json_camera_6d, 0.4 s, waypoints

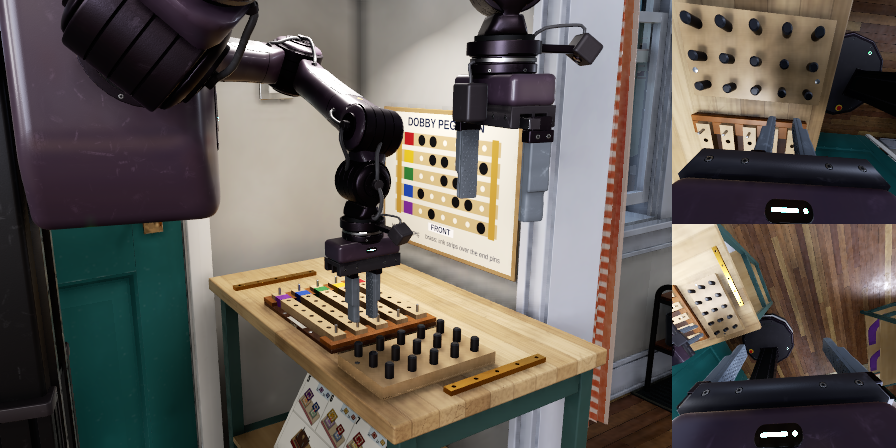R 162 -28 617, 1 97 24, 29 22 -93, 110. L 42 138 958, 1 97 24, -86 13 -50, 23. Base. Camera 1252, -1 -97 -24
{"right": {"position": [0.162, -0.028, 0.617], "rotation": [0.957, -0.079, 0.280, 0.291, 0.222, -0.931], "gripper": 0.110}, "left": {"position": [0.042, 0.138, 0.958], "rotation": [0.515, 0.197, -0.834, -0.857, 0.132, -0.498], "gripper": 0.023}, "base": [0.000, 0.000, 0.000]}

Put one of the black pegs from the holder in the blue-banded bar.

{"right": {"position": [0.162, -0.028, 0.617], "rotation": [0.957, -0.080, 0.280, 0.291, 0.223, -0.931], "gripper": 0.110}, "left": {"position": [0.068, 0.154, 0.931], "rotation": [0.515, 0.190, -0.836, -0.857, 0.140, -0.496], "gripper": 0.023}, "base": [0.000, 0.000, 0.000]}
